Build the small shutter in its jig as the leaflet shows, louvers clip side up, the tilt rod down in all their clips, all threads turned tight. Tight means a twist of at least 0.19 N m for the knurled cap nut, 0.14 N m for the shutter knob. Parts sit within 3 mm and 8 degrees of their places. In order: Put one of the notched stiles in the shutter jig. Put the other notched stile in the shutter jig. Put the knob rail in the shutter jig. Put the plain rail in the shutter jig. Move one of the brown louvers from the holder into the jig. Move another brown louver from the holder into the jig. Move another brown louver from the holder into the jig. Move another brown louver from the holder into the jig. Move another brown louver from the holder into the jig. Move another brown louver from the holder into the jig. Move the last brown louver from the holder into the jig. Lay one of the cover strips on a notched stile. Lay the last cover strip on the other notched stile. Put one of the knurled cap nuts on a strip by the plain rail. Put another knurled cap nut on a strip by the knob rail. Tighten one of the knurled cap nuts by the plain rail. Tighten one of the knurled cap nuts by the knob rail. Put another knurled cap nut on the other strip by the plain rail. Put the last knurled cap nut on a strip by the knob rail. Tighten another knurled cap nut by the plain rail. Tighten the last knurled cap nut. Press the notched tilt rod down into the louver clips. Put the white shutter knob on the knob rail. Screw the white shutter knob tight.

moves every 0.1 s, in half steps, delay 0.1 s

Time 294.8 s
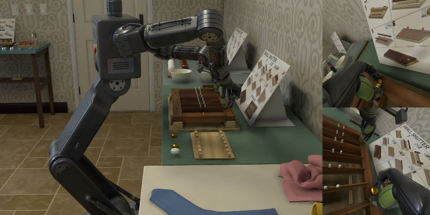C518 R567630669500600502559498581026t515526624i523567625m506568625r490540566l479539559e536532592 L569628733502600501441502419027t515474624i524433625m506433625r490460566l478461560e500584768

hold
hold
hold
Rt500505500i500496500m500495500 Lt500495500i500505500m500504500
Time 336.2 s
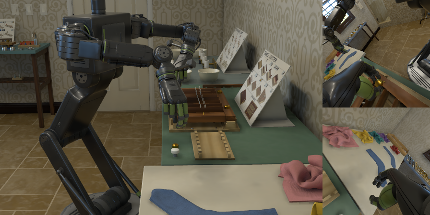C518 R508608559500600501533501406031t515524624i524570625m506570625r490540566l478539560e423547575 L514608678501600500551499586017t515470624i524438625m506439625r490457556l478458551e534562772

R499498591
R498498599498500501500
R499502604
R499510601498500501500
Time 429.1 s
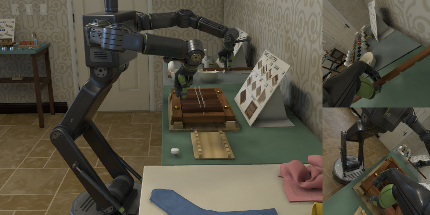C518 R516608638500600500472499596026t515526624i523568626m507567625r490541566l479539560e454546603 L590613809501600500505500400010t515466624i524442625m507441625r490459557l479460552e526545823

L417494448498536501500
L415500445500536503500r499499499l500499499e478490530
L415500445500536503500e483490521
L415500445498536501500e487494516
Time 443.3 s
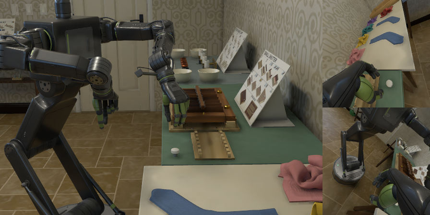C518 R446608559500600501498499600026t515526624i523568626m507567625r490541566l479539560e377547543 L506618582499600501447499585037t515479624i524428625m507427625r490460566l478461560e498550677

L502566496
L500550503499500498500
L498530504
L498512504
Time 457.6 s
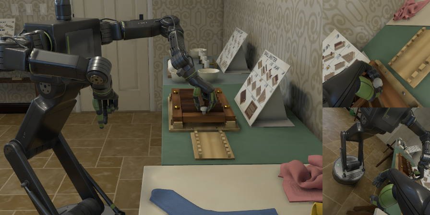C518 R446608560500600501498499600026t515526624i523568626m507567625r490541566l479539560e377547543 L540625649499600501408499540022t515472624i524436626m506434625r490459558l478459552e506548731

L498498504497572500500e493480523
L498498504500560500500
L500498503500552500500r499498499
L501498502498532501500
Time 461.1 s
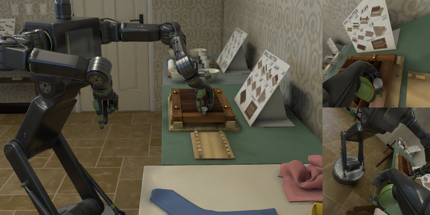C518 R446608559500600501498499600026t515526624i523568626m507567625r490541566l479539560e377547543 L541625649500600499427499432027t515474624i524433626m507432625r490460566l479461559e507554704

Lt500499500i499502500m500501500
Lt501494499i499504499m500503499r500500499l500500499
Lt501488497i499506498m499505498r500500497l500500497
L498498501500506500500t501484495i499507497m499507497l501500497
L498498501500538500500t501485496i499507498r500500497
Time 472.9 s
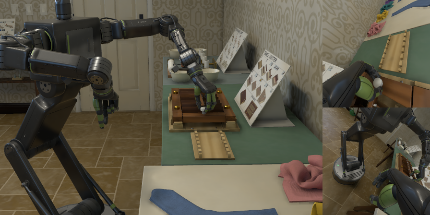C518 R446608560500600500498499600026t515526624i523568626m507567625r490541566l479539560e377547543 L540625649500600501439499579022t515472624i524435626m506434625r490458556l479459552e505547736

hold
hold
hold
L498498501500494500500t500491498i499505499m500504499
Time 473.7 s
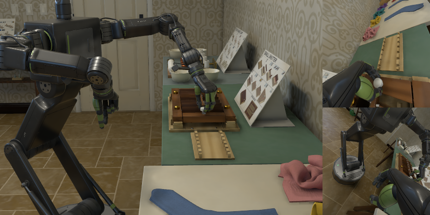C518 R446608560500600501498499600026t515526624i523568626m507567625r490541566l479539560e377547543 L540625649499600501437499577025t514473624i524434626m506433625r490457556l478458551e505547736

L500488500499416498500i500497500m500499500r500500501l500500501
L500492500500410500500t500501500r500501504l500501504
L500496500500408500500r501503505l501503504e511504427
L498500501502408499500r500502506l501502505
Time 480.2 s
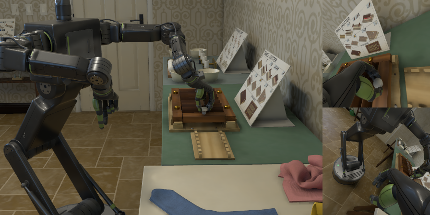C518 R446608559500600501498499600026t515526624i523568626m507567625r490541566l479539560e377548543 L540626649499600500407499462023t515473624i525436626m506435625r490459562l479460555e508554713

L498498504497594500500r500500497l500500498
L498498501497594500500
L498496501500594500500r500499497l500500498e491490569
L498498501500594500500
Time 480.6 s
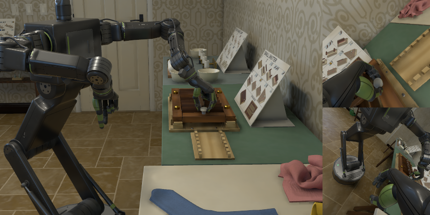C518 R446608560500600501498499600026t515526624i523568626m507567625r490541566l479539560e377548543 L540626649500600500403499523023t515472624i525436626m506435625r490459559l479460553e507552726

L498498501498586501500
L500498503497572500500r499499498l500499499e493484526
L500498503497562500500
L500496503498552501500
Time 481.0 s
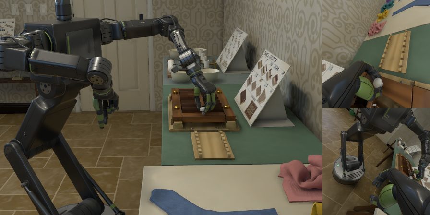C518 R446608560500600500498499600026t515526624i523568626m507567625r490541566l479539560e377548543 L540626649500600501434500575023t516473624i525436625m506435625r490458557l479460551e505549735

L501496502498528501500i498509498r500499499l500499500
L501496502499508498500
hold
hold
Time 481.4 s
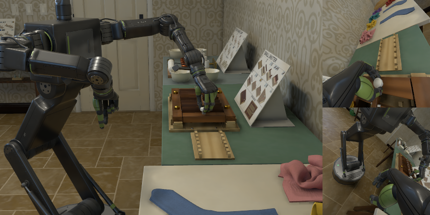C518 R446608560500600501498499600026t515526624i523568626m507567625r490541566l479539560e377548543 L540626649500600500448500586023t516473624i524435626m506435625r490457556l478459551e505548736

hold
L498496501500494500500t501487496i499508497m500506498
L498496501500484500500t500494499i499504499m500503499
L496492501501464502500t500501500i500499500m500499500
L496488501500442500500t501502500i500497500m500497500
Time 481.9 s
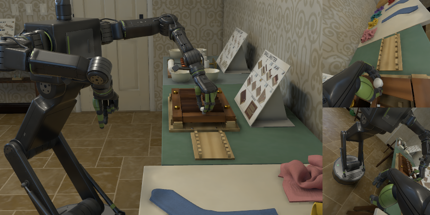C518 R446608560500600500498500600026t515526624i523568626m507567625r490541566l479539560e377548543 L540626649500600500444500583023t515473624i524436626m507435625r490457556l478458551e505548736

L498486501499426498500t501504500i500496500m500496500
L500488500500416500500i500496500
L500494500500410500500t500502500i500496500m500499500r500501501l500500501e512502439
L500498500500408500500r500502504
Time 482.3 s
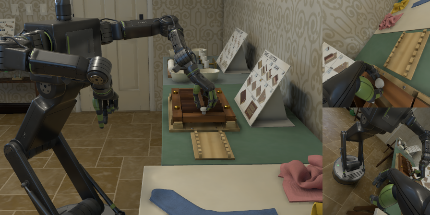C518 R446608560500600500498500600026t515526624i523568626m507567625r490541566l479539560e377548543 L540623649499600499406500535032t515477624i524431626m507430625r490457556l478458551e507549729

L500500500502408499500i499499500l501502505
L497504503503408500500i499501500r500501507l501501503e504510412
L497506503501408502500l501501505
L497510503501406502500r500500504l500501504
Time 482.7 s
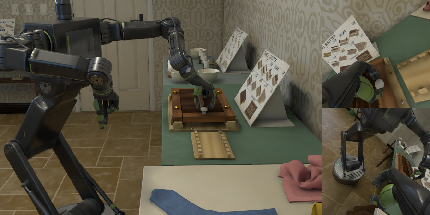C518 R446609559500600501498499600026t515526624i523568626m507567625r490541566l479539560e377549543 L541624649500600499406500467032t515477624i524429626m507430625r490459562l479460555e508551712

L496508501501428502500r500500502
L496506501501468502500r500500502
L498502504500492500500l501500501
hold
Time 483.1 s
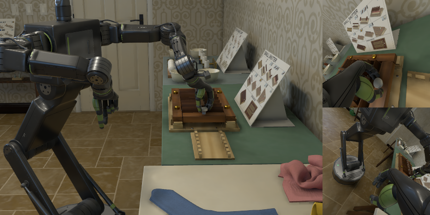C518 R446608559500600501498499600026t515526624i523568626m507567625r490541566l479539560e377549543 L540625649500600499427499432032t515477624i523430626m507430625r490459565l478461559e507554704

hold
Lt500495500i500506500m500505500
hold
Lt500495500i500507500m500505500
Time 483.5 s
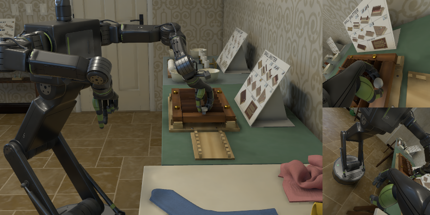C518 R446608559500600501498499600026t515526624i523568626m507567625r490541566l479539560e377549543 L540626650500600499427499431027t515475624i523433626m507433625r490459566l479461559e507555704

Lt500498499i500503499m500501499
Lt500492498i500505498m499503498r500500498l500500499
Lt501487497i499507498m499505498r500500497l500500497
L498498501500522500500t501485496i499507498m500506498
L500498503500560500500i499508498m500506498r500500497l501500497e505484542
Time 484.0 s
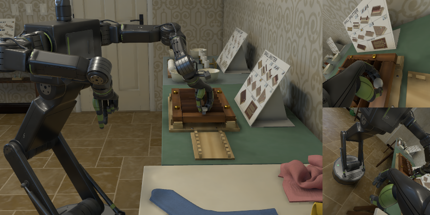C518 R446608559500600501498499600026t515526624i523568626m507567625r490541566l479539560e377549543 L540626649500600499427499431024t515473624i524435626m506435625r490459564l479461558e507555704

L501498504500584500500t501486496r500500497
L500498503498592501500l501499498e502480576
L498498504498594501500r500500497l500499498
L497498503500594500500
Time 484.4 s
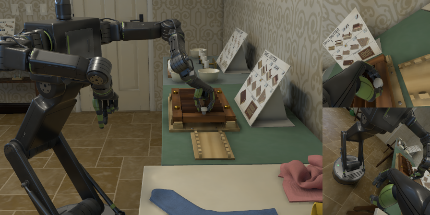C518 R446609559500600501498499600026t515526624i523568626m507567625r490541566l479539560e377548543 L540626649499600500402499480023t516473624i524435626m506435625r490460561l479461555e508551717

L498498501500594500500r500499497l500500498e491492569
L498498501498594501500
L497498503497586500500r500499498l500499498e489488547
L498498504497570500500e493480523
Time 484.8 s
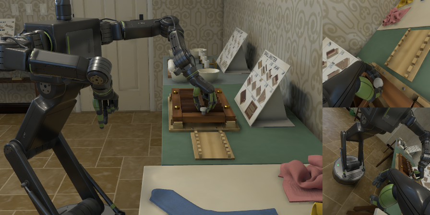C518 R446608560500600501498499600026t515526624i523568626m507567625r490541566l479539560e377548543 L540626649499600501413499549023t516473624i524435626m506435625r490459558l479460553e506549732

L500498503498560501500
L501498502500550500500i498509497r499499499l500499499
L501498502500526500500
L500498503500508500500
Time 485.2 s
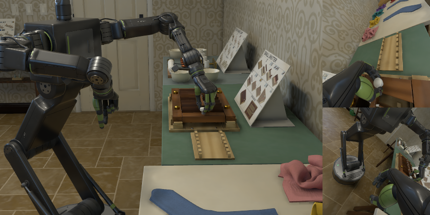C518 R446608559500600501498499600026t515526624i523568626m507567625r490541566l479539560e377548543 L540626650500600501447500585023t516473624i524435626m506435625r490458557l478458551e505546736

hold
hold
L498496501500494500500t500491498i499506499m500504499
L497496503500484500500t500498500i500501500m500501500
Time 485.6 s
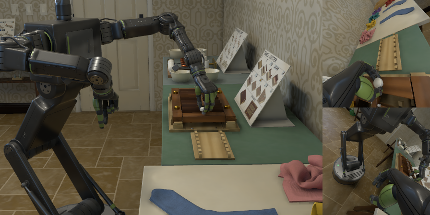C518 R446608560500600501498499600026t515526624i523568626m507567625r490541566l479539560e377548543 L540626650500600500449500586023t516472624i524435625m506435625r490458556l478458551e505546736

L496492501500462500500t500502500i500499500m500499500e501522502
L498488501500442500500t501503500i500497500m500497500e503532497
L500488503500428500500
L500490500500416500500
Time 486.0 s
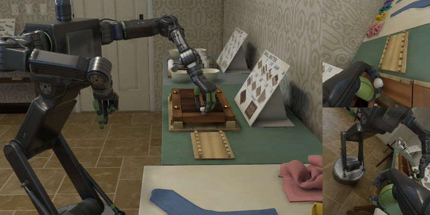C518 R446608560500600500498500600026t515526624i523568626m507567625r490541566l479539560e377548543 L540624650499600500423499564028t516475624i524432626m506433625r490458556l478458551e505550735

L499494498500410500500t500501500i500498500m500499500r500501502l500501501
L499496498500408500500t499500500m500499500r500501504l501502505e512506429
L498500501502408499500m500499500l500501504
L498502501502408499500t499500500m500499500r500501506l501502504e506510415
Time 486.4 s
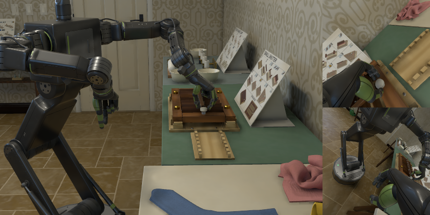C518 R446608560500600501498499600026t515526624i523568626m507567625r490541566l479539560e377547543 L540623650499600499400499510030t516476624i524431626m506431625r490459558l478459552e507552726

L497510503501408502500m500499500l501501505
L498510501501408502500r500501505e497510413
L496510501501428502500r500500502l500500502
L496502501502466499500r500500501
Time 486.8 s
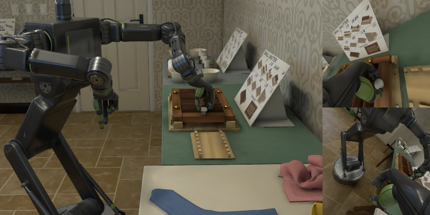C518 R446608559500600500498500600026t515526624i523568626m507567625r490541566l479539560e377548543 L541625650500600498418499443032t515476624i524430626m506430625r490460565l479461559e508554708

hold
hold
L500500503l500500501
Lt500495500i500507499m500505500r500500501
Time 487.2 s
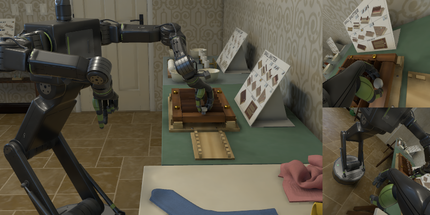C518 R446608559500600501498499600026t515526624i523568626m507567625r490541566l479539560e377548543 L540625650500600499427500431031t515476624i524430626m506430625r490460565l478461559e507555704

hold
Li500506500m500505500l501500500
Lt500499500i499500500m500501500
Lt501494499i499502499m500502499r500500499l501500499
Lt501488497i499505498m500505498r500500497l500500497
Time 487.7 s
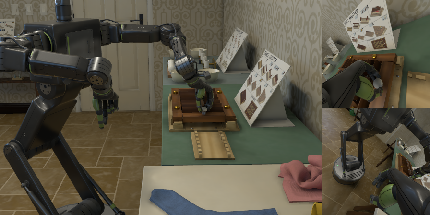C518 R446608559500600501498499600026t515526624i523568626m507567625r490541566l479539560e377548543 L540625649500600499427500432025t515474625i524435626m506434626r490460566l479461560e507555704

Lt501485496i499507498m500507497l501500497
Lr500500497
L500500503500520500500t501486496i499508498r500500497l501499497
L500500503500558500500
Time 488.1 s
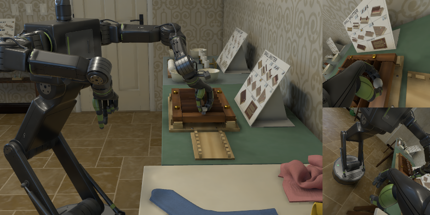C518 R446608559500600501498499600026t515526624i523568626m507567625r490541566l479539560e377548543 L540626649500600499423500436023t515472624i524435625m506435625r490460562l479461556e507555705

L500500503498586501500r500500497l500500498e505484567
L500500503498594501500i499507498r500499497l500500498
L500500503500594500500e498484574
L500500503500594500500
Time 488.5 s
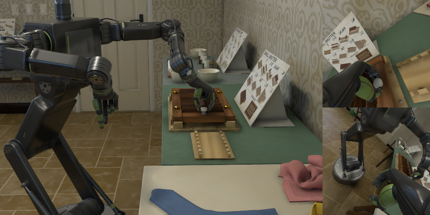C518 R446608560500600501498499600026t515526624i523568626m507567625r490541566l479539560e377548543 L540626649499600500401499490023t515473624i524436625m506435625r490460559l479460553e508552717

L500500503498594501500r500499498l500499498
L500500503498594501500e489492563
L498500504499586498500
L498500504499572498500r500499499l500499499e493480523
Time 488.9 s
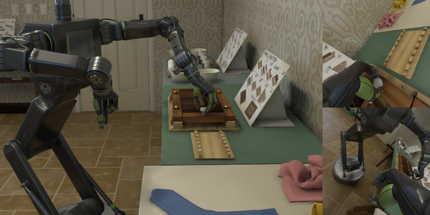C518 R446608560500600501498499600026t515526624i523568626m507567625r490541566l479539560e377548543 L540626649500600501422499563022t516472624i524436625m506435625r490458557l478459551e505549734

L498500504498562501500
L500500503498550501500
L501500502498526501500
hold
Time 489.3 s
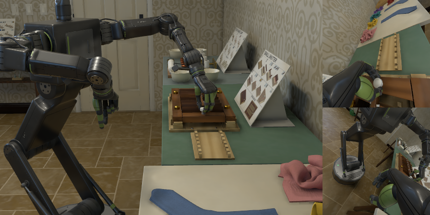C518 R446608560500600501498499600026t515526624i523568626m507567625r490541566l479539560e377548543 L540626649500600500448500586022t516472624i524436625m506435625r490458556l478459551e505547736

hold
L500498503500494500500t499488497i499506499m500505499
L500498503500484500500t500495499i500503499m500502499
L498494501502462499500t500501500i500499500m500499500e502514499
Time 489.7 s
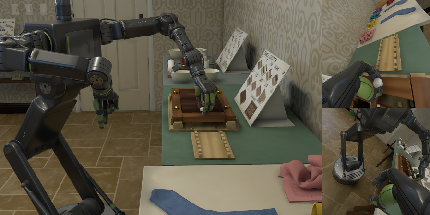C518 R446608559500600501498499600026t515526624i523568626m507567625r490541566l479539560e377548543 L540626649499600500444500583023t515473624i524435625m506434625r490458556l478459551e505547736

L498490501502442499500t501503500i500497500m500498500e503530495
L501488502500428500500t501503500m500498500e506526482
L501488502499416498500i500498500e510516461
L499492498499408498500i500498500e512508442
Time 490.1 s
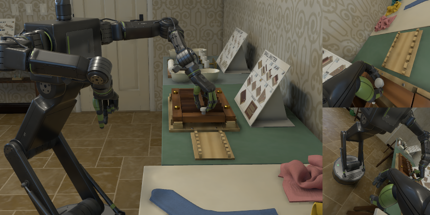C518 R446608560500600500498500600026t515526624i523568626m507567625r490541566l479539560e377548543 L541624650499600500414499551029t516475624i524432625m506432625r490458556l478459551e505551735

L496498498500408500500m500499500r500501504l500501501e512508429
L499498498500408500500t499500500m500499500l501502505
L498500501501408502500m500499500r500501507l500501504e506510415
L497506503501408502500m500499500r500501505l500501503
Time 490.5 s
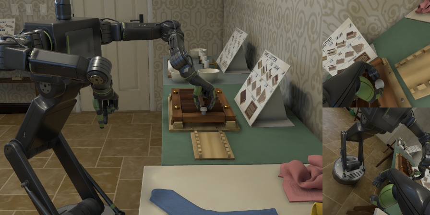C518 R446609559500600500498500600026t515526624i523568626m507567625r490541566l479539560e377548543 L541624650499600499403499475031t515476624i524431625m507431625r490459561l478460555e508554717

L498510501503408500500r500501504l500500502e495512411
L496510501503430500500e494508428
L497502500500466500500l501500502
Lr500500501
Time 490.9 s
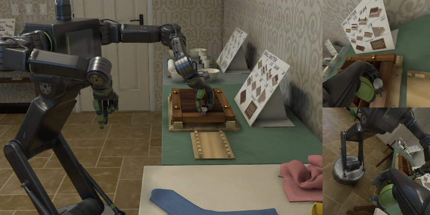C518 R446608559500600501498499600026t515526624i523568626m507567625r490541566l479539560e377548543 L540626649500600499426499432031t515476624i524431625m507430625r490460565l478460556e507556705

L498498504l500500502
Ll500500502
Lt500495500i499505500m500505500
hold
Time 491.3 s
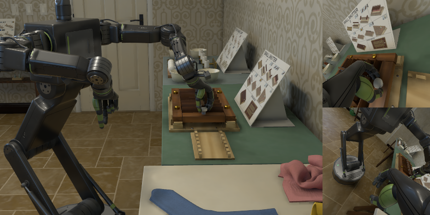C518 R446608560500600500498500600026t515526624i523568626m507567625r490541566l479539560e377548543 L540626650500600499427499431031t515476624i524431625m507430625r490460566l479461559e507556705

Lt500499500i500505500m500505500
Lt500499500i500501500m500501500
Lt501493499i500503499m500503499r500500499l500500499
Lt501487497i499505498m500504498r500500497l500500497
Lt502484496i499506498m499506498l501500497
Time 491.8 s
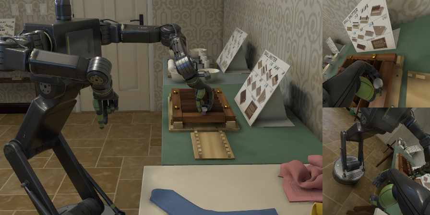C518 R446608559500600501498499600026t515526624i523568626m507567625r490541566l479539560e377548543 L540626650500600499427499432024t515473625i524435625m507434625r490460565l479461558e507556705

Li499506498m499506498r500500497
L500498503500522500500i499508498m500507497r500500497l501499498
L500498503500558500500l500500498
L500496503500584500500t501486496m500507498r500500497l500500498e505484567
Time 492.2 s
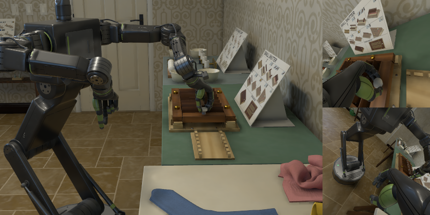C518 R446609559500600501498499600026t515526624i523568626m507567625r490541566l479539560e377548543 L540626649500600499419499441023t516472624i524435625m506435625r491460561l479460555e507556706

L500496503500594500500t500485496l500500498
L497498503500594500500r500499497l500499498e497486577
L497498503498594501500
Re503502500 L498498501498594501500e491490572
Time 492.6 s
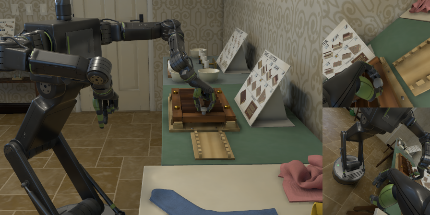C518 R446608560500600501498499600026t515526624i523568626m507567625r490541566l479539560e377548543 L540626649499600501401499517023t516472624i524435625m506435625r491459558l479459552e507552726

L498498501497594500500r499499499l500499499
L497498503497584500500
L500498503498570501500e493482523
L500498503498562501500t499486496r500499499l500500499
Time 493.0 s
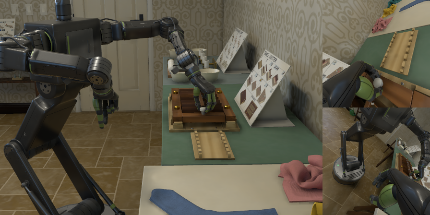C518 R446608560500600500498500600026t515526624i523568626m507567625r490541566l479539560e377548543 L540626650500600501426499567023t516472624i524435625m506435625r490459557l478458552e505551735

L500498503499550498500e498484501
L500496503499526498500
hold
hold
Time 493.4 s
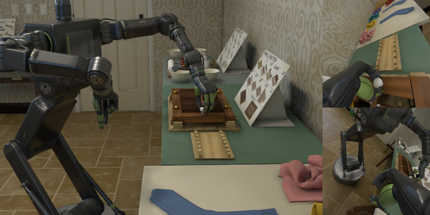C518 R446608559500600501498499600026t515526624i523568626m507567625r490541566l479539560e377548543 L540626650500600500449500586023t515472624i524435625m506435625r490458556l478459551e505547736

L498498501
hold
L498496501500498500500t500491498i499505499m500504499
L498496501500492500500t500499500i500501500m500501500
L498494501501480502500t500502500i500498500m500498500
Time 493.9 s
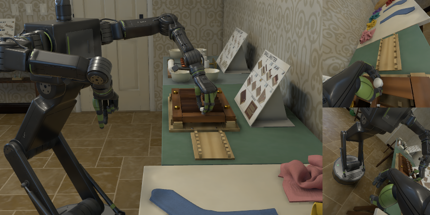C518 R446608560500600501498499600026t515526624i523568626m507567625r490541566l479539560e377548543 L540626650500600500446500584024t515473625i524434626m506434626r490458556l478459551e505547736

L498490501501456502500t500504500i500496500m500496500e502508496
L498488501500436500500e504514489
L498490501499422498500m500497500r500500501l500500501e507510474
L500492500499414498500r500500503l500500503e511506453
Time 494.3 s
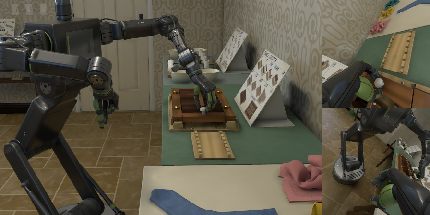C518 R446608560500600500498500600026t515526624i523568626m507567625r490541566l479539560e377548543 L540624650499600500415499553031t515477624i524431626m506430626r490458556l478459551e506549734

L499494498500410500500r500501503l500501503e511502434
L499498498500408500500r500502507l501502505
L498502501503406500500r500501505l500501503
L498500501503408500500l500500503e504510412
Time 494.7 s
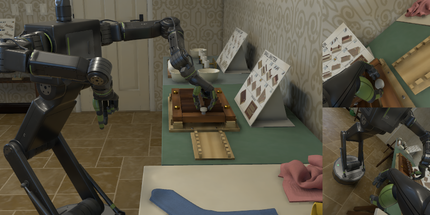C518 R446608559500600501498499600026t515526624i523568626m507567625r490541566l479539560e377549543 L541623649500600499401500487032t515477624i524430626m506430626r490460563l478460556e508551720

L497508503501408502500r500500502l500500502
L497512503500410500500r500500502
L496512501501438502500
L497502503r500500501l501500501
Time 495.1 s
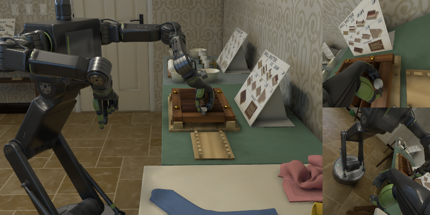C518 R446609559500600501498499600026t515526624i523568626m507567625r490541566l479539560e377548543 L540626649500600499426499433032t515477624i524430626m506430626r490459565l478460558e507555705

L498498504500496500500
R498496504
Lt500496500i500504500m500504500l500501501
Lt500494500i500506500m500506500
